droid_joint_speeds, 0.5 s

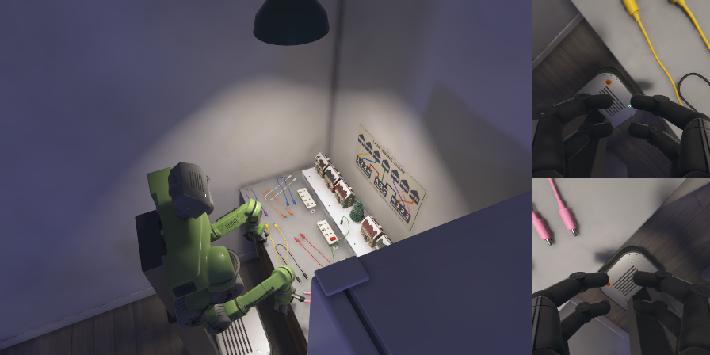R joints -3 -59 71 101 119 149 -103, 303 -188 48, 1 0 -100, -70 -71 0, 25, tips 19 -20 130, 18 20 131, -18 21 131, -18 -21 131. L joints -3 -59 72 101 118 151 -99, 303 183 54, 1 0 -100, 76 -64 1, 18, tips 18 17 131, 18 -17 131, -18 -17 130, -18 17 131. Torso joints 689. Base. Camera 81 -814 1532, 20 67 -71, 93 -35 -7

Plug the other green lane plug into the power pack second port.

[0.01, 0.00, 0.00, 0.00, 0.00, 0.00, 0.00, 0.80, 0.000, 0.000, 0.000, 0.000, 0.000, 0.000, 0.000, 0.000, 0.000, 0.000, 0.000, 0.000, -0.16, 0.28, 0.16, -0.40, -0.10, 0.11, 0.02, 0.86, 0.000, 0.000, 0.000, 0.000, 0.000, 0.000, 0.000, 0.000, 0.000, 0.000, 0.000, 0.000, 0.000, 0.000, 0.000, 0.000]
